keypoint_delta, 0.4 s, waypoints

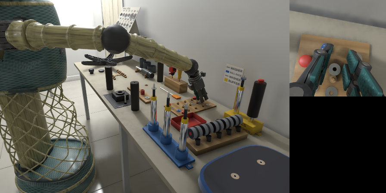R 352 516 1116, 42 89 16, 35 0 -94, 29. Base. Camera 561, 0 42 91, 100 0 0

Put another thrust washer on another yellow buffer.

R500504500500501500500501500 B500500500
